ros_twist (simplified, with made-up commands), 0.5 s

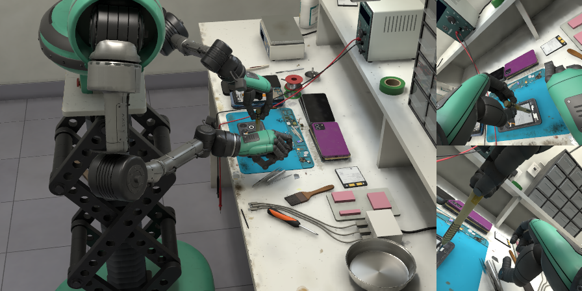R 399 -94 815, 62 1 -79, 79 2 62, 16, tips 17 25 106, 17 68 107, 6 44 74, -10 41 66, -21 39 60. L 350 6 891, 1 6 -100, -96 -27 -3, 5, tips 14 -38 124, 24 -57 125, 6 -58 125, -11 -43 56, -22 -42 51. Base. Camera 75 -1509 1888, 9 81 -58, 99 -12 -1

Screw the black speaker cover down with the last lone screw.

right_twist: {linear: {x: 0.000, y: 0.000, z: 0.000}, angular: {x: 0.00, y: 0.00, z: 0.00}}
right_gripper: {position: 0.016}
right_thumb: {thumb_x: 0.000, thumb_y: 0.000, thumb_z: 0.000}
right_index: {index_x: 0.000, index_y: 0.000, index_z: 0.000}
right_middle: {middle_x: 0.000, middle_y: 0.000, middle_z: 0.000}
right_ring: {ring_x: 0.000, ring_y: 0.000, ring_z: 0.000}
right_little: {little_x: 0.000, little_y: 0.000, little_z: 0.000}
left_twist: {linear: {x: 0.000, y: 0.000, z: 0.005}, angular: {x: 0.00, y: 0.00, z: 0.00}}
left_gripper: {position: 0.000}
left_thumb: {thumb_x: 0.000, thumb_y: 0.002, thumb_z: 0.000}
left_index: {index_x: 0.000, index_y: 0.000, index_z: 0.000}
left_middle: {middle_x: 0.000, middle_y: 0.000, middle_z: 0.000}
left_ring: {ring_x: 0.000, ring_y: 0.000, ring_z: 0.000}
left_little: {little_x: 0.000, little_y: 0.000, little_z: 0.000}
cmd_vel: {linear: {x: 0.000, y: 0.000}, angular: {z: 0.000}}
